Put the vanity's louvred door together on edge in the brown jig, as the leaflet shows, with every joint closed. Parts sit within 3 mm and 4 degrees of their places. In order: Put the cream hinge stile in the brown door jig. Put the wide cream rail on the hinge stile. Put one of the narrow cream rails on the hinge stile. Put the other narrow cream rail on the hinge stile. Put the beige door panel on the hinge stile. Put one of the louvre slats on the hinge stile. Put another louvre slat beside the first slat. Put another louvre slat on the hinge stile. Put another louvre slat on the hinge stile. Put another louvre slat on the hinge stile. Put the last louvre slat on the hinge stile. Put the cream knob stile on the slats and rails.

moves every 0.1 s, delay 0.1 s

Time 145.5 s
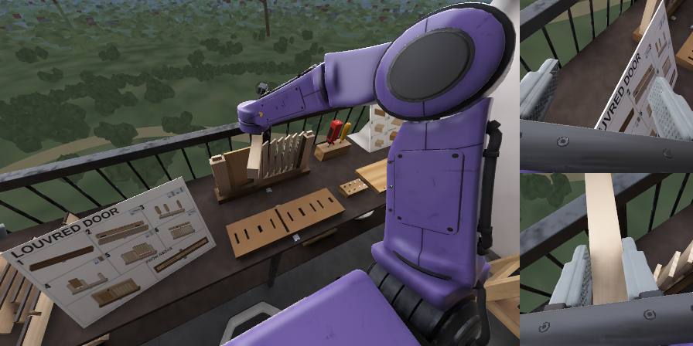C546 R502590398509558581599500489034e547516300 L369578294543549576582515444094e377579180

R506499499501523500500
R506499499501523500500
R506499499500522500500
R506498498500522500500
R506499498500523500500
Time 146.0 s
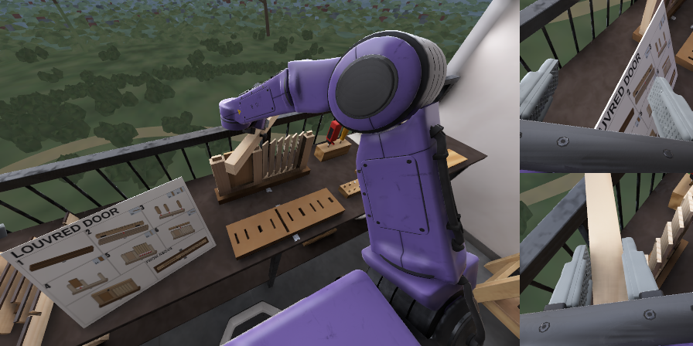C546 R505590398536558574590500457034e536520301 L369578294543549576582515444094e377579180

R506499498501523500500
R506499498501523500500
R505499497501522500500
R505499497500523500500
R505499497500523500500
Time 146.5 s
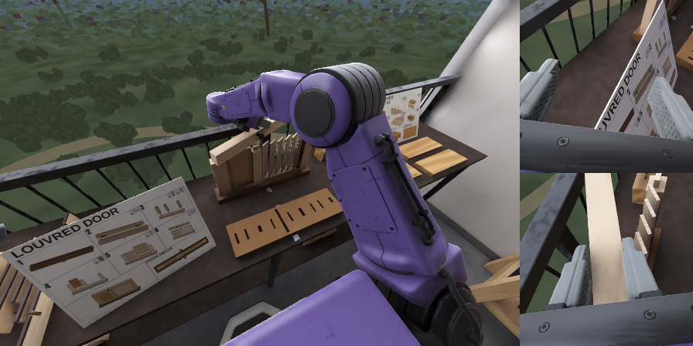C546 R508590397560558555568500427034e524530306 L369578294543549576582515444094e378579180

R504499497500523500500
R503500497501521500500
R502506497501516500500
R501513497501511500500
R501512498
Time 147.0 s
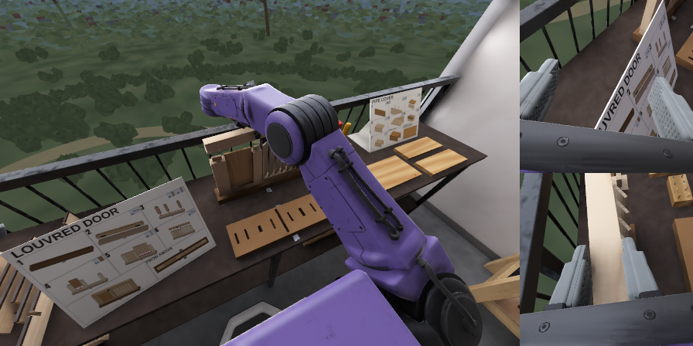C546 R510590396573558536544500410034e518541310 L369578294543549576582515444094e378579180

hold
hold
hold
hold
hold
R501499500
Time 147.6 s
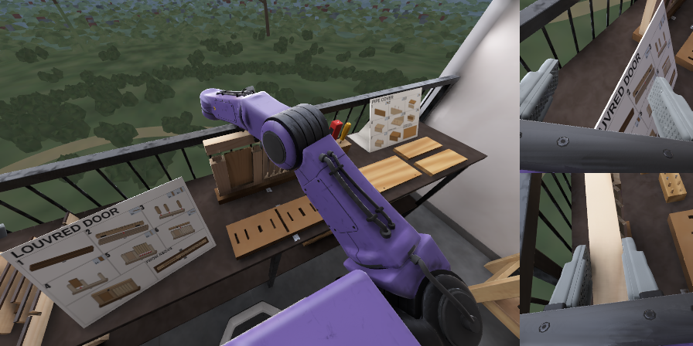C546 R510593396575558533540500408034e517544311 L369578294543549576581515444094e377579180

hold
hold
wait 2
R502499498
R504499496
R505500494500501500500
